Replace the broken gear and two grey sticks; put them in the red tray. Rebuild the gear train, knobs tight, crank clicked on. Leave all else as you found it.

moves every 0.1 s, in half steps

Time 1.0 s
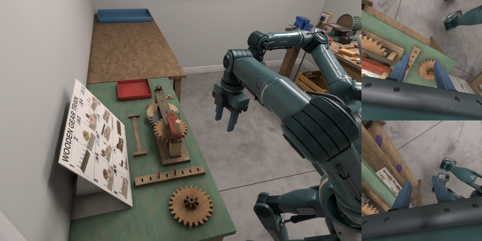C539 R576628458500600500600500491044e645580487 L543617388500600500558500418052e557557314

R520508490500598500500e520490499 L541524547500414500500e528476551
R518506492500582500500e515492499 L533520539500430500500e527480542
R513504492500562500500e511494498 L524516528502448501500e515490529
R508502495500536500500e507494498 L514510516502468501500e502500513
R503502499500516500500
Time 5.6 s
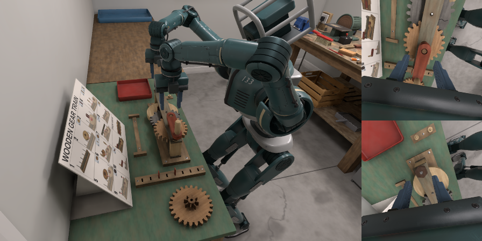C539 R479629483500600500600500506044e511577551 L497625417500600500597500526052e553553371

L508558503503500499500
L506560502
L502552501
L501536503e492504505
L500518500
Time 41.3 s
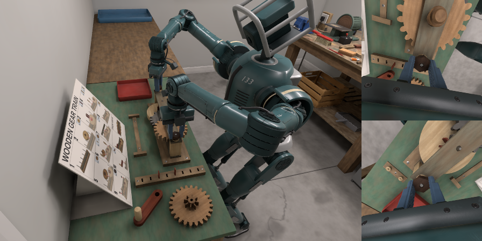C539 R479645483500600501485501401029e508582552 L503643400499600500592501540029e550585342

R500500500501376498500 L500500500502378501500
R500500500501376498500e496514505 L501500498502378501500
R500500500501376498500 L501500498502378501500
R500500500501376498500 L500500500499378502500e509470512
R499500502501376498500 L502500501500378500500
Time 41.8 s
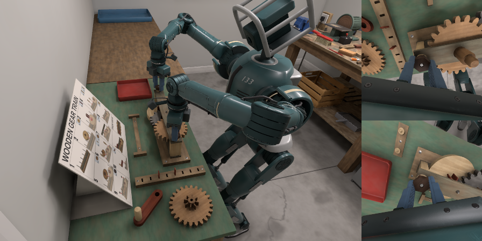C539 R479644483499600500582501443029e507587553 L503643400499600500505501600029e551578344

R499500502501376498500e497510501 L502500501500378500500
R499498502501376498500 L502500501500378500500
R499498502501376498500 L502500501499378502500e509468516
R499498502503376499500 L502500501499378502500
R499498502503378499500e496510501 L502500501500378500500
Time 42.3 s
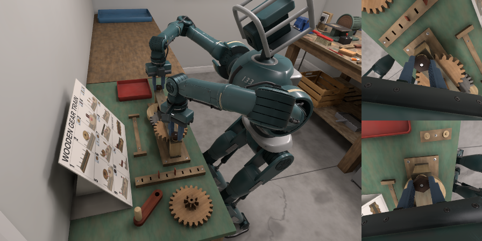C539 R479644483499600500587501550029e506590554 L503643400500600499413501550029e553571348

R499498502501378498500 L502500501500380500500
R497498501501376498500e496508499 L502500501499380502500e511466523
R497498501503380499500 L501500503499382502500
R497500501502404501500 L501500503500404500500
R497498501500432500500 L501498503502434501500
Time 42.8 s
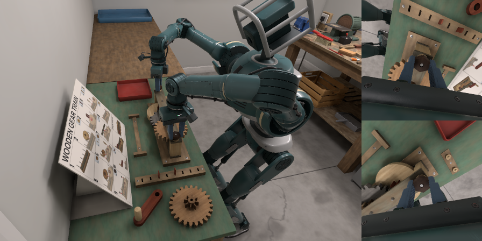C539 R479644483500600500507500600029e505593554 L503643400501600499410501456029e555564354

R500494500500464500500 L499494502499466502500
R500490500 L500490500500488500500
R500492500 L500490500
hold
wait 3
L500502500
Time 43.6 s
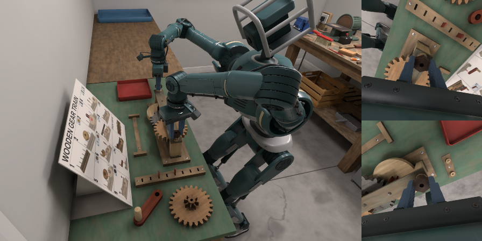C539 R479643483500600500497500600029e505593554 L503642400501600500415501447029e556562354

hold
L500502500
hold
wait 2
R500476500 L503476499
R504454501500498500500e506476496 L507456498500504500500
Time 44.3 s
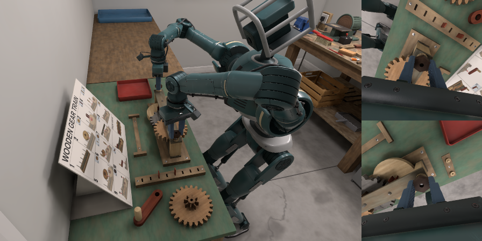C539 R479641483500600500497500600029e505593554 L503640400501600500415501448029e557562354

R515454505500494500500 L518458496499518502500
R529478508500490500500 L534484493500532500500
R544518514500484500500 L555524488500550500500
R558554517503482499500 L571560485500564500500
R558584517501482498500 L574586484500566500500e518534456
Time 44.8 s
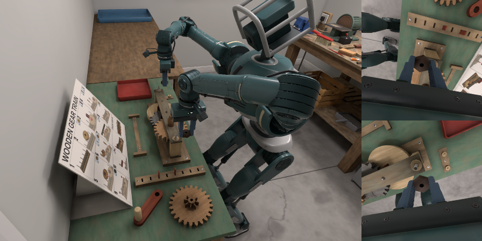C539 R486639485499600500488500599029e509593558 L512639398500600500403500474029e564564347

R551600517500484500500 L567598486500562500500e506548455
R543606516500486500500 L557598489500552500500e493564455
R536600511500488500500 L548594492500542500500e487580455
R523584506500492500500 L530582494500526500500e481580463
R513568505500496500500 L516568497500514500500e480564478
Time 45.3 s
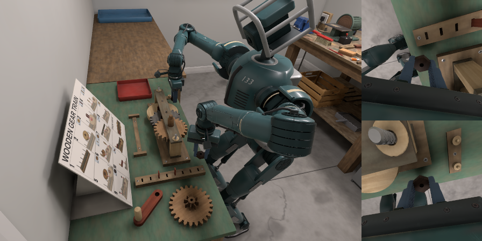C539 R498666489500600500474500597029e511603563 L528666395500600500403500523029e562581336

R506548502 L505548498e482544491
R502532501500498500515 L502532501500502500515e487530495
R500516500 L500516500
R500506500500500500500
R500500500
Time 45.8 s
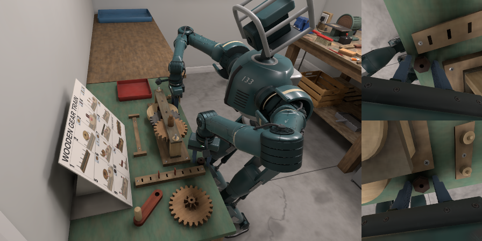C539 R499674490500600500473500596044e510605563 L529673395500600500403500526044e560588334

hold
L500500500
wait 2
R500470500 L500476500
R499440496500504500512 L501448498
R497418484500516500500 L503424491500502500500
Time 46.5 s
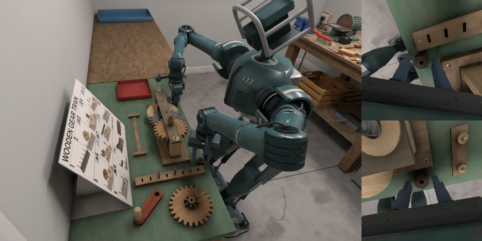C539 R499668489500600500474500597046e511603563 L529668395499600500403499526044e562586333

R493410466500532500500e483450470 L505412481500506500500
R488406440500554500500 L506402470500508500500
R484410422500574500500 L510396461500510500500
R483432417500578500500 L511398459499510497500e562486486
R484454420500576500500 L510404461499510497500e552488491
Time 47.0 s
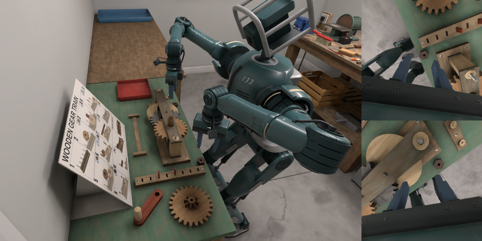C539 R496645474500600500525500597056e503589549 L531643387499600500406499533044e578582329

R482476415500580500500 L508424471498508499500e538492495
R481488406499590502500 L506448479500506500500e524496498
R479492399499596502500 L502474488e511498500
R480490401497594501500 L499490496
R484492422497576501500
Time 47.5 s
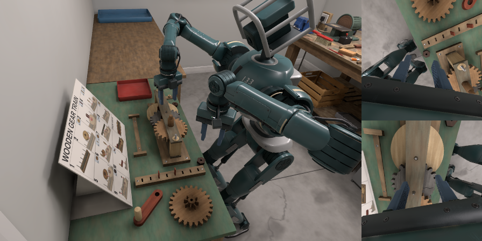C539 R492641449500600501587500550056e497580524 L532631382499600500407499537044e584581329

R488496445497554501500e499482444
R493498472500528500500
R499498491500510500500
hold
R499500502
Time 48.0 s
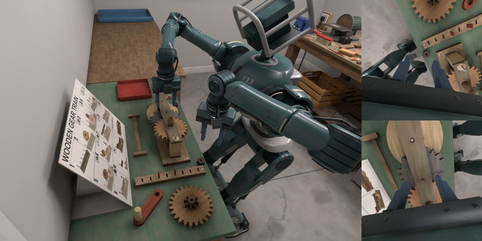C539 R490640442500600501597500526056e497578516 L532631382499600500407499537044e584581329

hold
hold
hold
R499500502
hold
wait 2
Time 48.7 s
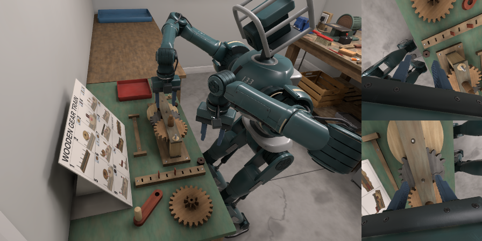C539 R490640442500600500596500527056e496578517 L532631382499600500407499537044e584581329

R502524501
R503546499498498499500
R503550499
R500536500
R500520500
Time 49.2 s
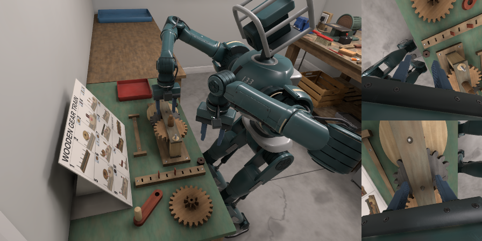C539 R491650442500600500596500528056e495582517 L532631382499600500407499537044e584581329

hold
hold
R500500500500500500475
hold
hold
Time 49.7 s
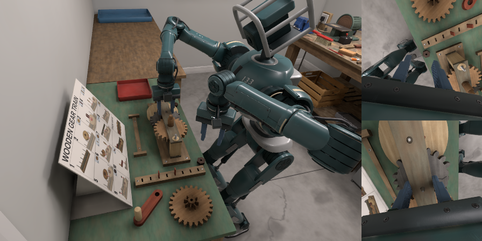C539 R490650442500600500596500528043e494582516 L532631382499600500407499537044e584581329

hold
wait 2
R500490500
R502478501
R500462500
R500454500
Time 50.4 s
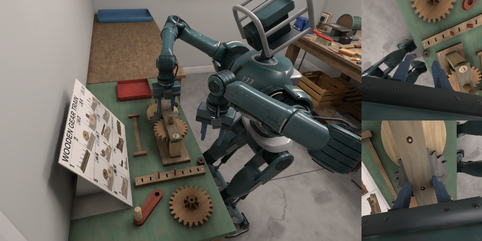C539 R490646442500600500596500527043e495581517 L532631382499600500407499537044e584581329

R501450498
R501448498
R498448499e513474498
R496454501
R488466498
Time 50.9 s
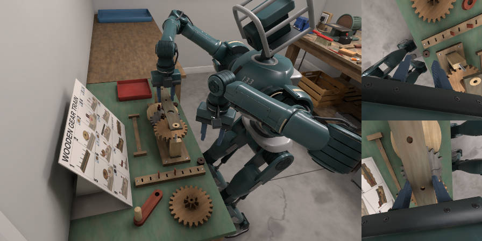C539 R490633442500600500596500527043e498575517 L532631382499600500407499537044e584581329

R482480496
R473498492
R467514490
R463526491
R463530491
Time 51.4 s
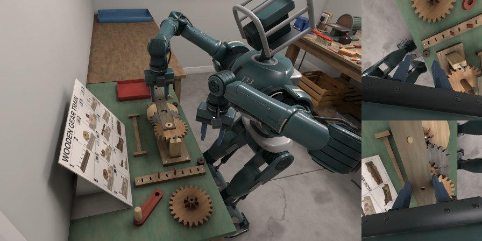C539 R483633440500600500596500528043e497577514 L532631382499600500407499537044e584581329

R463532491
R464534489
R464536489
R463536491
R465536491
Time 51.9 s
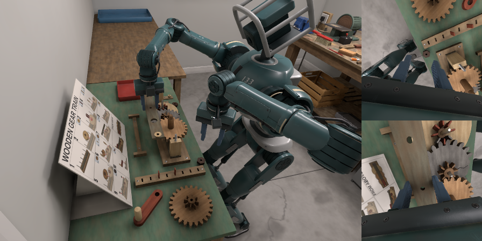C539 R473642437500600500596500528043e494583510 L532631382499600500407499537044e584581329

R467536492
R467538490
R467538492
R469540493502502501500
R471540492
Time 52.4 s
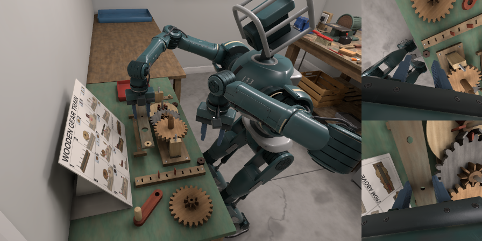C539 R465652435500600500596500527043e491590505 L532631382499600500407499537044e584581329

R473542492
R477544494
R481546495
R484546496e497520486
R491544497
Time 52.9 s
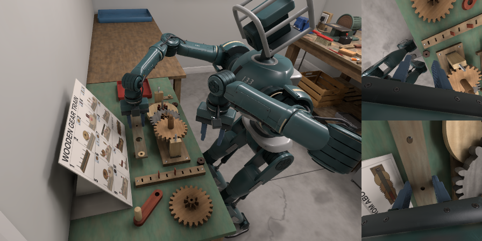C539 R459664433500600501596500527043e490596500 L532631382499600500407500537044e584581329

R494536498
R498528499
R500522500500500500513
hold
hold
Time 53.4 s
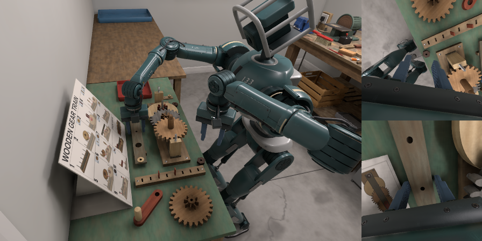C539 R458671433500600501596500527056e489600499 L532631382499600500407499537044e584581329

R500500500
hold
hold
R500474500 L482500521
R501444503 L460500545
R502424513 L439500569500502500500
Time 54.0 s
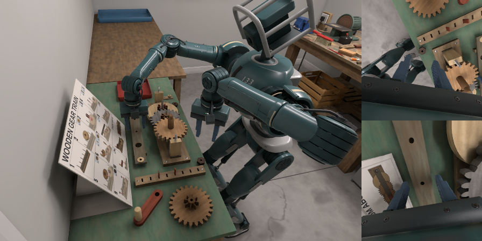C539 R458664433500600501596500527056e490597500 L527631388500600500407500537044e579577331

R506424532 L426500582
R509436563 L419500590e400458576
R516450591 L417502593e404466582
R519460611 L417500593
R520464616 L422500587
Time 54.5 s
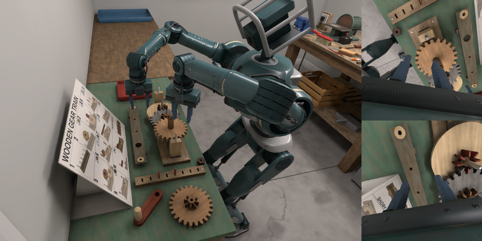C539 R461650451500600500596500527056e492588519 L508631409500600499407500538044e553568351

R520464616e535482608 L437500569
R520466609e540486600 L457500548
R515472586 L478500524
R510480561
R506490532 L498500499
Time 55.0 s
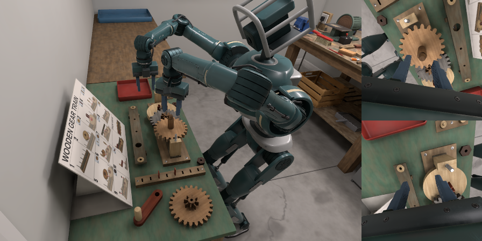C539 R465642477500600500596500527056e501586542 L498631420500600499407500538044e544568362

R502498511500500500500
hold
hold
L500522500
L500546500
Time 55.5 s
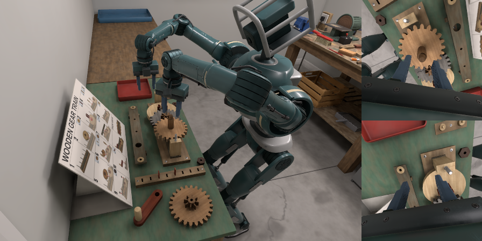C539 R465642477500600500596500527056e501586544 L498634420499600500407500537044e543569361

L500562500501500498500
L500562500
L500552500
L500540500
L500520500
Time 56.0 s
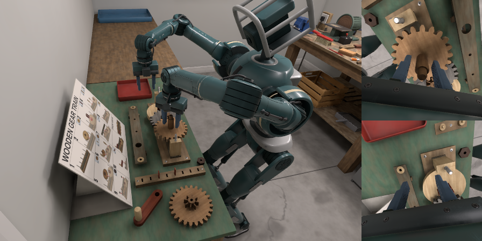C539 R465642477500600500596500527056e501586543 L498647420500600500407500537044e540574361

L500508500
hold
L500500500500500500469
hold
hold
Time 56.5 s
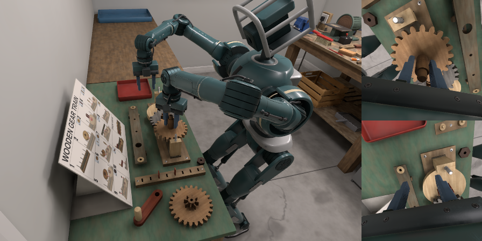C539 R465642477500600500596500527056e501586543 L498647420500600500407500537027e539575361

hold
hold
hold
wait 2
L500472500
R501500496500500500508 L500444500
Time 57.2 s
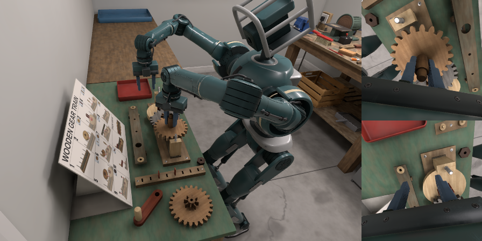C539 R465642477500600500596500527056e501586543 L497644420500600500407500537024e540574361

R514498479 L500422500
R528498459 L499416496
R543500435 L503426480e527470495
R555500418 L510448461
R563500408 L517478430
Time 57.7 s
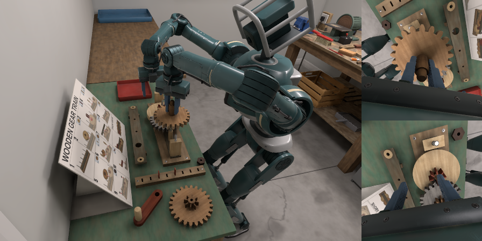C539 R475642462500600500596500527064e499583536 L499626414500600500407500538024e546567359

R562500405e485478429 L524502404
R561500409e489476424 L527516391498500499500
R557498414e492480427 L528516393
R545500433e496488441 L523512413
R532500454 L515510440
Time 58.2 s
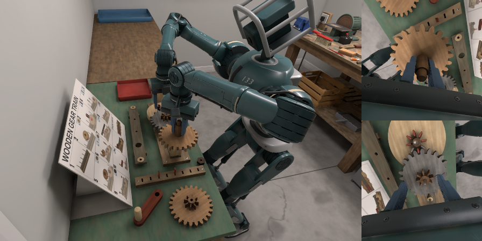C539 R490642442500600501596500527064e496578517 L506630389500600500407500538024e561573341

R514500478 L507506469
hold
hold
hold
R500518500
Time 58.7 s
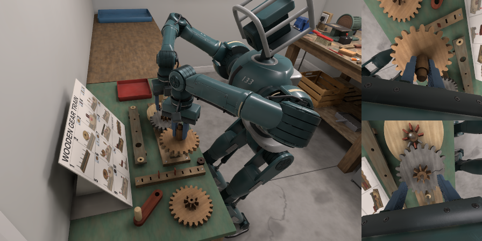C539 R491642440500600500596500527064e496578515 L506630387500600500407500538024e563574339

R500538500
R500550500
R499550502498498499500
R502542501
R500530500
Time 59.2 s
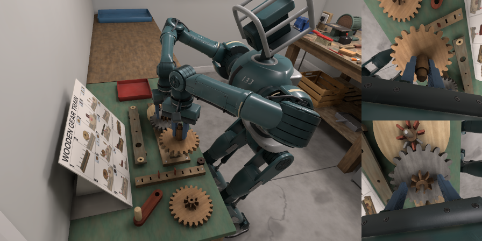C539 R491654440500600499596500528064e494583514 L506630387500600500407500538024e563574339

R500516500
hold
hold
R500498500500500500473
hold
hold
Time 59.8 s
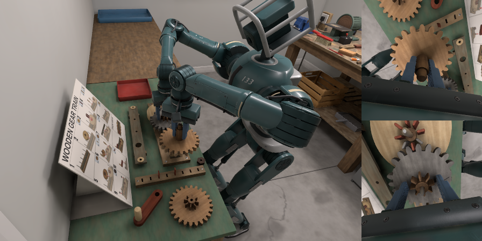C539 R491655440500600499596500528055e493584514 L506630387500600500407500538024e563574339

R500500500
hold
hold
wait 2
R500474500
R500446500
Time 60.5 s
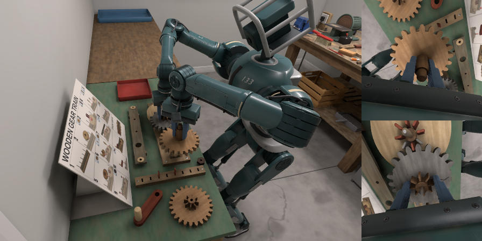C539 R491653440501600499596500528048e494583514 L506630387500600500407500538024e563574339

R500422500
R499414502e519460505
R498414506
R493426514 L501498504
R479454535 L494496530
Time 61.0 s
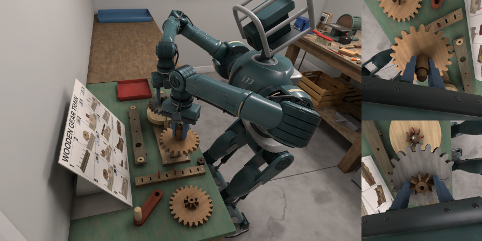C539 R490633441500600499596500528048e498575517 L506630387500600500407500538024e563574339

R464484559 L485494560
R449508582 L475492593
R442518596 L472490613
R440516602e514522578 L471494615
R442506602502500501500 L476504602
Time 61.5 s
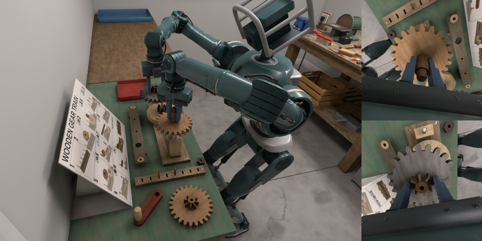C539 R477633462501600499596500528048e500580534 L500628410500600499407501538024e549569354

R440496602 L484520567
R438492601 L492530533
R438496601 L497524509
R440506602e520520545
R442526600e517524540
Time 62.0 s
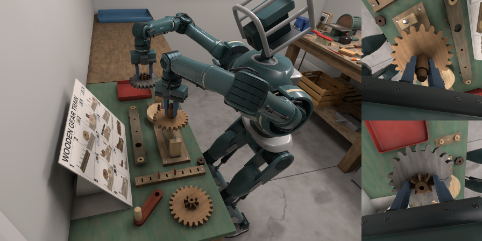C539 R460633489500600500596500528048e505586549 L497633419500600499407500537024e542570361

R444544595e513530535
R447562587e507536528
R448570583e506534524
R452572580
R456568575
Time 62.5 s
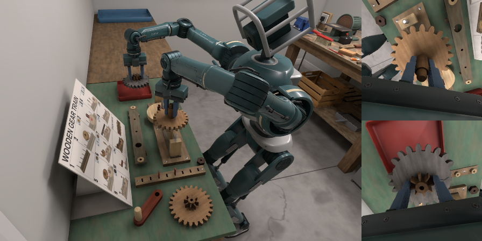C539 R446649512500600500596500528048e507594557 L497633419500600499407500538024e542570361

R464554559
R474538542
R488518521
hold
hold
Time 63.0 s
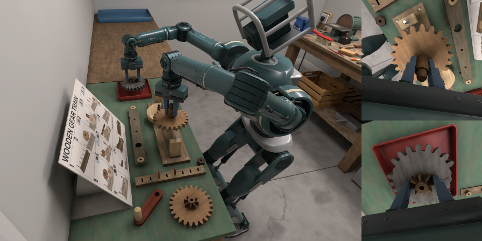C539 R440657521500600500596500528048e507599558 L497633419500600499407500538024e542570361

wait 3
R499498497
hold
R501498498
hold
hold
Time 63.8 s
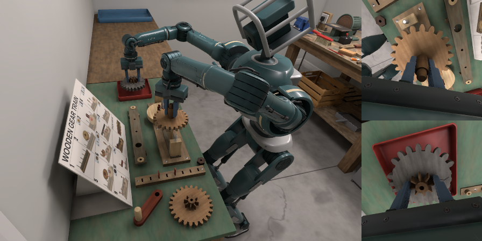C539 R440657521500600500596500528048e506599558 L497633419500600499407500538024e542570361

hold
R497516503498498499500 L501512503
R494532504498496499500 L501524504501498503500
R497544503 L501528503e497502501
R498542499 L500524500
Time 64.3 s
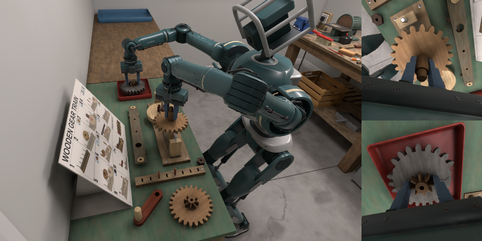C539 R439663522500600499596500529048e506601557 L497637420499600500407499537024e542570361

R500534500 L500524500
R500524500 L500528500
R500512500 L500526500
L502524501
L502524501
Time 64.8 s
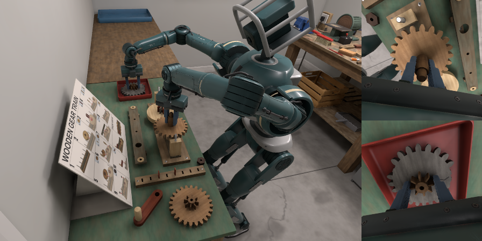C539 R439668521500600499596500530048e505603557 L498645420499600500407499537024e540572361

R502500501501500498516 L499524502
L500516500
hold
hold
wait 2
L502502501500500500522
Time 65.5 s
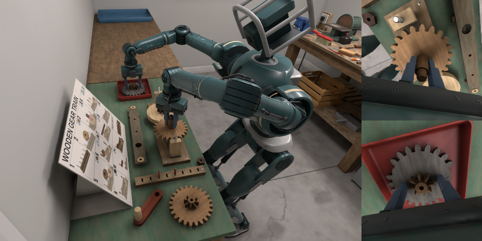C539 R440668522501600500596499530064e505603557 L497647420499600500407499537024e539574361

hold
hold
hold
hold
hold
